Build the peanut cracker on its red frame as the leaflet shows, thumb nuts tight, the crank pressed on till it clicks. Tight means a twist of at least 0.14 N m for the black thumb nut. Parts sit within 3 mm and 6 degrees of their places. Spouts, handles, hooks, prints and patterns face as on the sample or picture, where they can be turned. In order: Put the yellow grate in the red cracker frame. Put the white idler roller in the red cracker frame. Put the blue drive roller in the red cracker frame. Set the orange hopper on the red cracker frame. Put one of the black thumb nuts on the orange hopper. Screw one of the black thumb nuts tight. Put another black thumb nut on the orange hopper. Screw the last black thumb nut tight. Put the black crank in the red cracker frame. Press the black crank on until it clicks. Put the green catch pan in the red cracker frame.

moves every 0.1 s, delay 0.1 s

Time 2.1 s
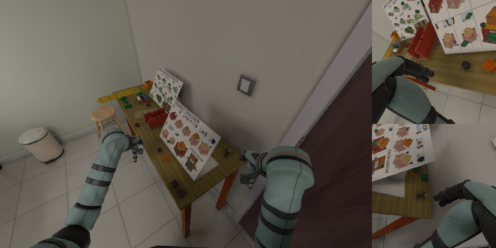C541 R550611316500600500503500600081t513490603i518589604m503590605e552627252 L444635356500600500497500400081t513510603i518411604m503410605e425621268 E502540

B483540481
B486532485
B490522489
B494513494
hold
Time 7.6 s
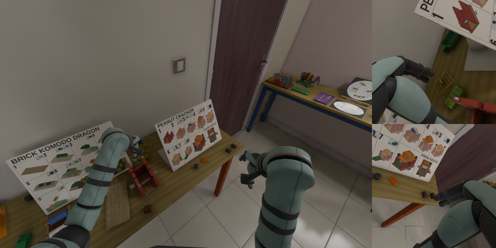C542 R550611315500600500503500600081t513490603i518589604m503590605e553627252 L444635355500600500497500400081t513510603i518411604m503410605e425621267 E502540

B500511491
B501507494
hold
hold
hold
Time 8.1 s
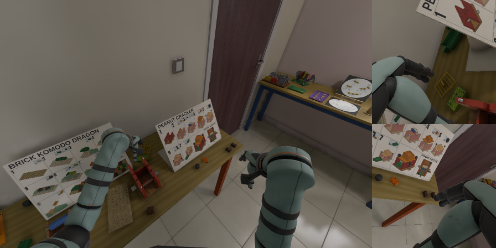C542 R550611315500600500503500600081t513490603i518589604m503590605e552627252 L444635355500600500497500400081t513510603i518411604m503410605e424621268 E502540

hold
hold
hold
hold
hold
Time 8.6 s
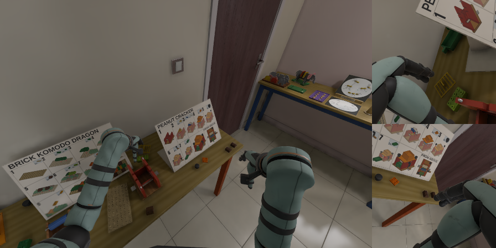C542 R550611315500600500503500600081t513490603i518589604m503590605e552627252 L444635355500600500497500400081t513510603i518411604m503410605e424621268 E502540

hold
hold
R500501499e508503501
R500505499e515507502 L500497499e501505503
R501509499e516511503 Le502509505
R501511499e511514504 Le502512507
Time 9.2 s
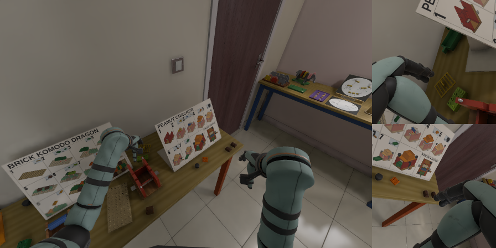C542 R550611315500600500503500600081t513490603i518589604m503590605e557628252 L444634355500600500497500400081t513510603i518411604m503410605e424621268 E502540

R500514499e508517504 Le503515508
R500516499e505519504 Le504517510
R500517499e498520503 Le505518511
R500518499e492521503 Le505518512
R500519500499500500500e492521502 Le506517512
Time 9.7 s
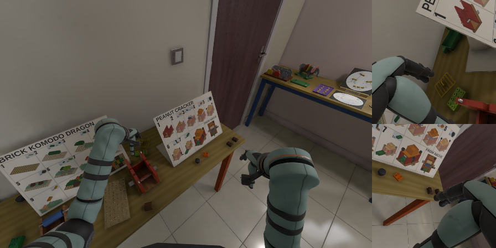C543 R550610312500600500503500600081t513490603i518589604m503590605e558628250 L444623352500600500497500400081t513510603i518411604m503410605e426620270 E502540

R500520500e495520502 Le506516512
R500519500499500500500e499518501 Le505514511
R501517500499500500500e500515501 L501499499e505512510
R501512500499500500500e501511501 Le504509507
R500507499e501507501
